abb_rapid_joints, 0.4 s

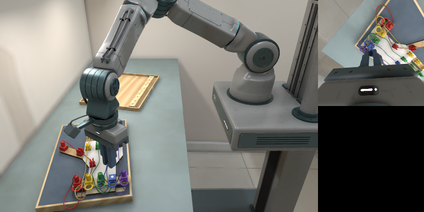R joints 0 58 56 91 -54 61 18, 527 321 110, 1 0 -100, 81 -59 1, 11. Torso joints 573. Base. Camera 389 839 569, 1 -87 -49, -100 0 -1
MoveAbsJ [0.1,58.5,56.0,91.0,-54.4,60.7,17.8], vmax, fine, tool0;
g_MoveTo 11.3;
Set_torso [573.0];
Set_base [0.0,0.0,0.0];

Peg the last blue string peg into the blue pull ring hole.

MoveAbsJ [-0.1,59.2,55.0,91.2,-55.1,59.7,18.0], vmax, fine, tool0;
g_MoveTo 0.3;
